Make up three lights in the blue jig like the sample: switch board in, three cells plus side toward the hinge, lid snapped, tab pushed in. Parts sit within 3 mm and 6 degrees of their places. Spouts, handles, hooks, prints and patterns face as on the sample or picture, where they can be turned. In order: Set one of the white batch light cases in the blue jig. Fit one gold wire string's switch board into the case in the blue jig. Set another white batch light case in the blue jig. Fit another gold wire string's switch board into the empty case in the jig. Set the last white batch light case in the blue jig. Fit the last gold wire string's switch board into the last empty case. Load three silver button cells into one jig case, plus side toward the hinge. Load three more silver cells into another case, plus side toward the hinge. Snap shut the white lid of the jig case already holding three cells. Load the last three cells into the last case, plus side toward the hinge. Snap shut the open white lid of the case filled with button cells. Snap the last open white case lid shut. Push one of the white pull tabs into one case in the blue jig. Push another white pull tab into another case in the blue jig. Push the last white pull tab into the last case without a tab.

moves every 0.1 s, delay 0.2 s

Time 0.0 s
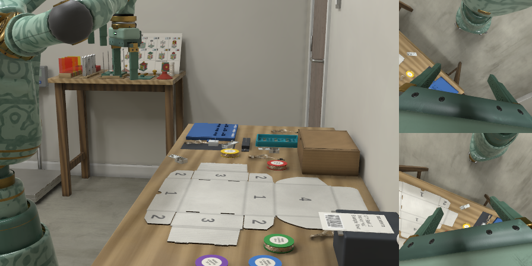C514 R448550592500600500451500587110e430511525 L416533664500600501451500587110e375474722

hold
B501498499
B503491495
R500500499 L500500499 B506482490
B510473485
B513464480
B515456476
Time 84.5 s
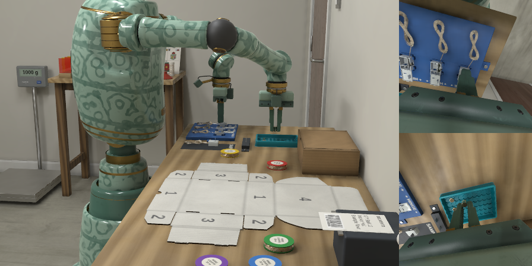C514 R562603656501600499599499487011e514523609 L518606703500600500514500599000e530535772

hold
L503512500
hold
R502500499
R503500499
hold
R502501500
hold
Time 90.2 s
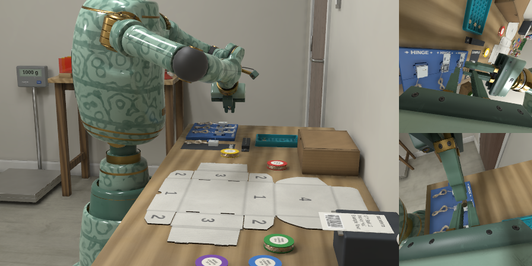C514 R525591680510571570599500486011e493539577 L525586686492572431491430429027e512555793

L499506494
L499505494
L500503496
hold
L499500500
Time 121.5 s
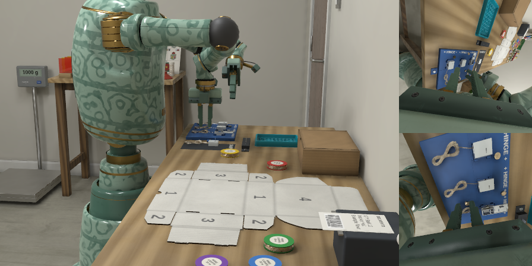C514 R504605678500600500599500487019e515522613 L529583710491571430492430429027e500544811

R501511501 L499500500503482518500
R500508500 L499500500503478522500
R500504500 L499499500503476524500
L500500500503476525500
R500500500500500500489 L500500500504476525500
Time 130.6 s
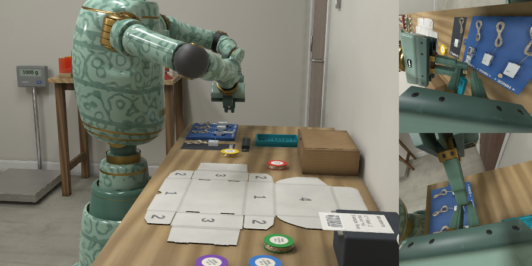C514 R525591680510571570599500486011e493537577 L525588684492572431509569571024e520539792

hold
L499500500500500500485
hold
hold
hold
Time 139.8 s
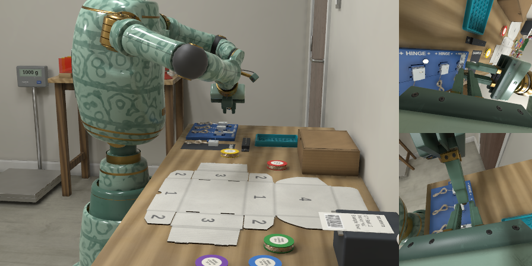C514 R525591680510571570599500487019e493537576 L525589684492572431491431428010e519543792

R500499500500500500490
hold
hold
hold
hold
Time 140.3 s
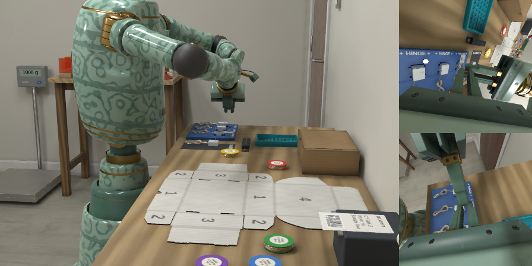C514 R525591680510571570599500487011e493537576 L525589684492572431491431428010e519543792

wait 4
L500500500500500500512
hold
hold
hold
L499499501
L500495504
R500500500500500500497 L501492509500500499505
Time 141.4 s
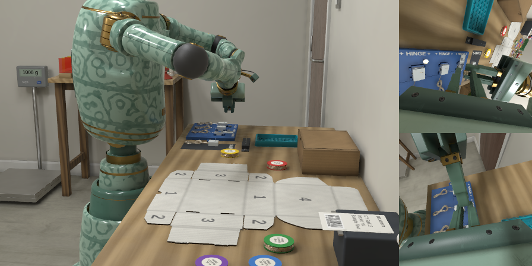C514 R525591680510571570599500487011e493537576 L525589684492572431491431428022e519543792

R499500500500500500497 L502490518
R499500501500500500497 L504490528
R500500502498499499500 L506492540499500501500
R500501503496497498500 L507495549
R501504505491493497500 L508497554
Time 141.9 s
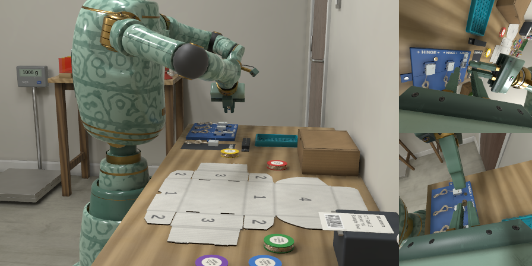C514 R525591680509571569599499487011e493537577 L527584696492572431491431429027e512539803

R501507507487490495500 L508497555
R502508509484488494500 L508498554499501500500
R502508510482488495500 L508498550
R503507511481488496500 L506498537
R503507511481488496500 L503499521
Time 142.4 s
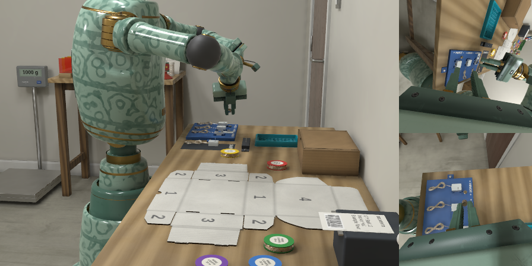C514 R526595684505585552599491506011e504530588 L530583724491571430490430430027e493533819

R502508510481488497500 L501500509
R502508509481488498500
R502508510481489499500
R502509510481490499500
R501510509483492499500
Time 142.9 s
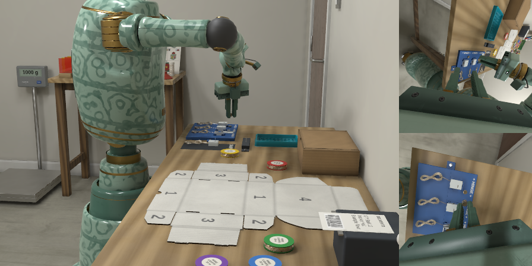C514 R528599690501598520595493531011e515520612 L531583730491571430490430429027e489532821

R501510507486494500500
R501507504492496500500
R500503501497498500500
hold
hold
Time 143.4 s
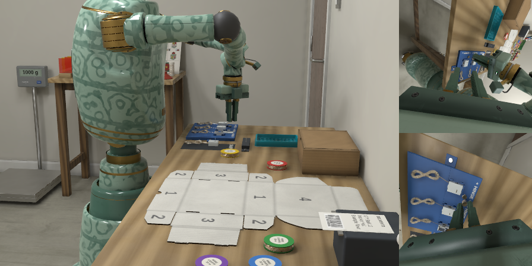C514 R529603693500600500591500541011e517518629 L531583730491571430490430429027e489532821

R500500500
hold
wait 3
R499503502
R499506503500501500500
R499507503
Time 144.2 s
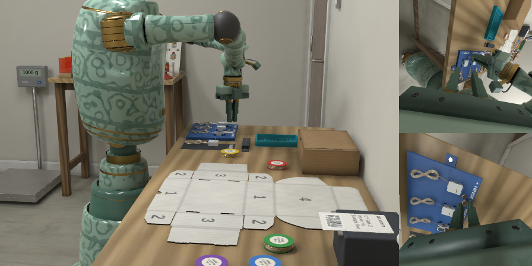C514 R529604693500600500591500541011e517518629 L531583730491571430490430429027e489532821

R499507502
R499506500
R499505500
hold
R500501500
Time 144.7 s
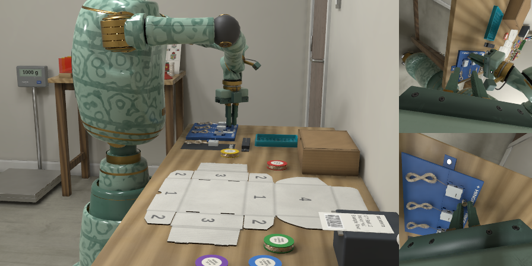C514 R528607694500600500591500540011e517521630 L531583730491571430490430429027e489532821

hold
R500501499500500500507
hold
hold
hold
hold
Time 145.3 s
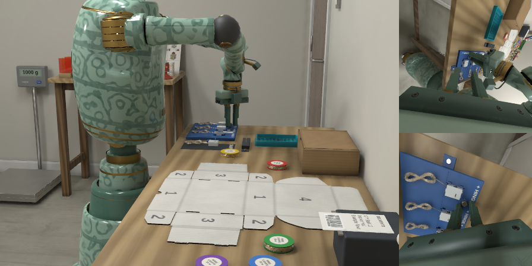C514 R528608694500600500591500540018e517521630 L531583730491571430490430429027e489532821

R499499501
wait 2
R499501500
R499502500
R500503500
R500503500
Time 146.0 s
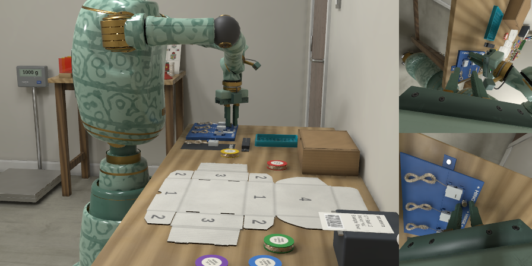C514 R528608694500600500591500540018e517521631 L531583730491571430490430429027e489532821

hold
hold
R500499500500500500491
hold
hold
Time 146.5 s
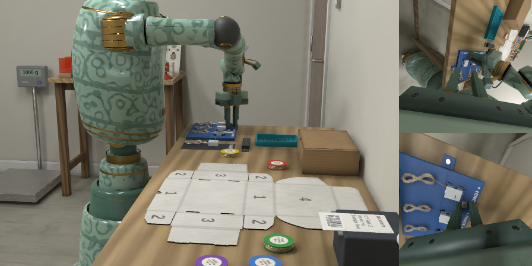C514 R528609694500600500591500540018e517522631 L531583730491571430490430429027e489532821

R499500500500500500497
R499498500
R499490499
R499481498502501500500
R499475496506504499500
R499474494510507499500
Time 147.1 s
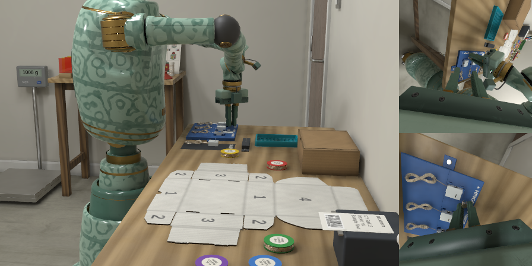C514 R528605694500600501592500540011e517519629 L531583730491571430490430429027e489532821

R498480491514510499500
R498488489517512500500
R497493489519513501500
R497494489519513501500 L499500499
R497493489519512502500 L498500494
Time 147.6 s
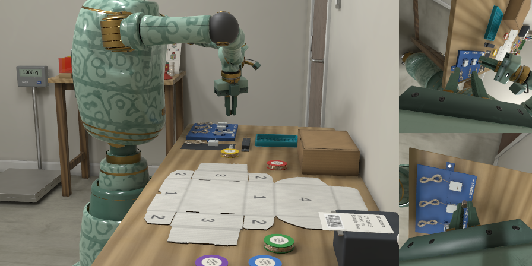C514 R527596689504596527597491521011e514520607 L531583730491571430490430429027e489532821

R498493489519512503500 L497500487
R498493489519511503500 L496501472e518504490
R497493489519511504500 L494502458
R497494489518510505500 L492503448
R498494490517508505500 L491503445
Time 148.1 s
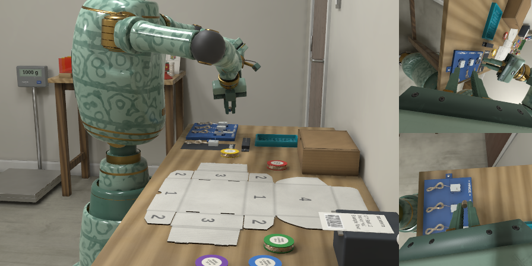C514 R526593683508582557600493496011e501532585 L530583719491571430490430429027e497534816

R499496494512506503500 L491503445501500500500
R499498497507503502500 L491503447
R499499499 L493502456
L495501467500499499500
L497501482
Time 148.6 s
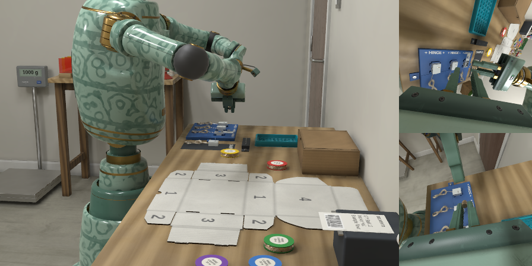C514 R525591680510571570599500486011e493538577 L526585691491572431490431429027e515541798

L498500494
hold
hold
L500500500
Le501497500
hold
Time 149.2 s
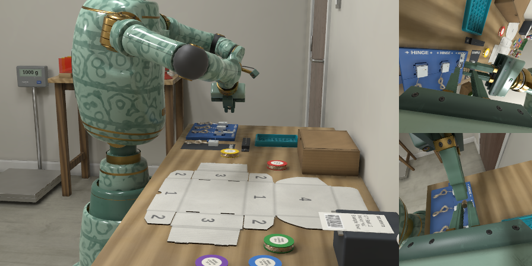C514 R525591680510571570599500486011e493538577 L526586686492572431490431429027e517542794

hold
hold
L499500499
L498501497500501500500
L498503495
L499505494
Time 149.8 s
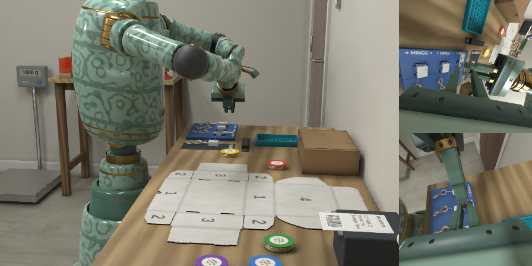C514 R525591680510571570599500486011e493538577 L526586686492572431490430429027e518541794

L499505494
L499504495
L499502497
L499501499
hold
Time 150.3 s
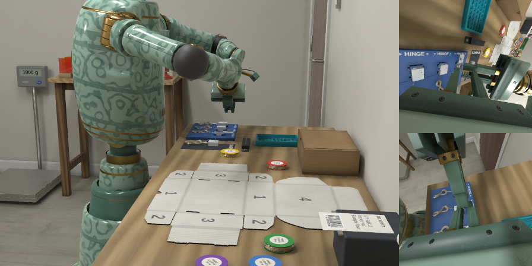C514 R525591680510571570599500486011e493538577 L525588683492572431490431429027e519543791

L499500500500500501486
hold
L500500500500500500500
hold
hold
